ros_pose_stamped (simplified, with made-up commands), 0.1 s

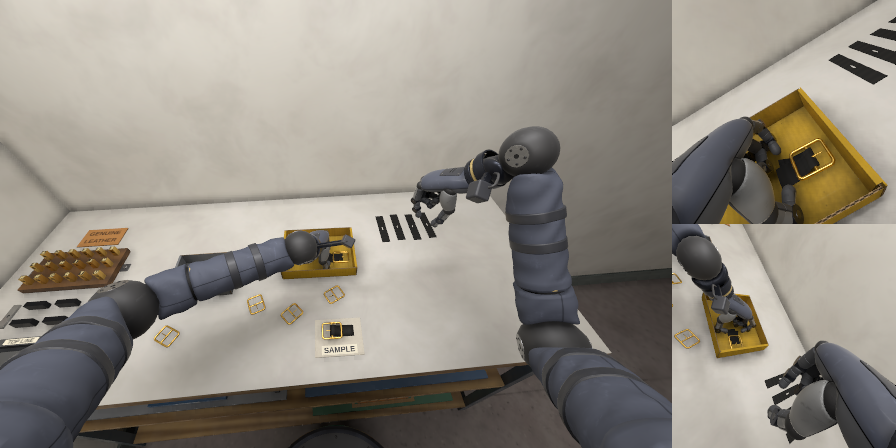R 536 -198 222, 0 0 -100, 70 71 0, 12, tips 15 27 124, 15 66 126, 7 43 74, -10 40 66, -21 39 60. L 591 22 -1, 3 -21 -98, -100 -1 -2, 25, tips 17 -19 106, 16 -75 108, 6 -43 74, -10 -40 66, -21 -39 59. Base. Head 0 46. Camera 130 0 620, 69 0 -72, 0 -100 0
right_pose: {position: {x: 0.5359, y: -0.1978, z: 0.2216}, orientation: {x: 0.379, y: 0.925, z: 0.000, w: 0.002}}
right_gripper: {position: 0.0125}
right_thumb: {thumb_x: 0.0151, thumb_y: 0.0273, thumb_z: 0.1242}
right_index: {index_x: 0.0148, index_y: 0.0663, index_z: 0.1257}
right_middle: {middle_x: 0.0066, middle_y: 0.0432, middle_z: 0.0742}
right_ring: {ring_x: -0.0099, ring_y: 0.0398, ring_z: 0.0656}
right_little: {little_x: -0.0213, little_y: 0.0391, little_z: 0.0597}
left_pose: {position: {x: 0.5908, y: 0.0219, z: -0.0014}, orientation: {x: 0.707, y: -0.699, z: 0.085, w: 0.067}}
left_gripper: {position: 0.0245}
left_thumb: {thumb_x: 0.0165, thumb_y: -0.0195, thumb_z: 0.1062}
left_index: {index_x: 0.0162, index_y: -0.0748, index_z: 0.1078}
left_middle: {middle_x: 0.0063, middle_y: -0.0433, middle_z: 0.0738}
left_ring: {ring_x: -0.0098, ring_y: -0.0402, ring_z: 0.0657}
left_little: {little_x: -0.0214, little_y: -0.0392, little_z: 0.0595}
base: {forward: 0.0000, left: 0.0000, turn_left: 0.000}
head: {pan: 0.001, tilt: 0.804}

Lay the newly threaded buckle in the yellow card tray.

right_pose: {position: {x: 0.5364, y: -0.1977, z: 0.2213}, orientation: {x: 0.379, y: 0.925, z: 0.000, w: 0.001}}
right_thumb: {thumb_x: 0.0149, thumb_y: 0.0268, thumb_z: 0.1243}
right_index: {index_x: 0.0148, index_y: 0.0670, index_z: 0.1257}
right_middle: {middle_x: 0.0066, middle_y: 0.0438, middle_z: 0.0741}
right_little: {little_x: -0.0212, little_y: 0.0393, little_z: 0.0599}
left_pose: {position: {x: 0.5903, y: 0.0218, z: -0.0031}, orientation: {x: 0.707, y: -0.699, z: 0.084, w: 0.069}}
left_gripper: {position: 0.0234}
left_thumb: {thumb_x: 0.0165, thumb_y: -0.0209, thumb_z: 0.1063}
left_index: {index_x: 0.0161, index_y: -0.0728, index_z: 0.1078}
left_middle: {middle_x: 0.0063, middle_y: -0.0433, middle_z: 0.0739}
left_ring: {ring_x: -0.0098, ring_y: -0.0403, ring_z: 0.0658}
left_little: {little_x: -0.0212, little_y: -0.0392, little_z: 0.0595}
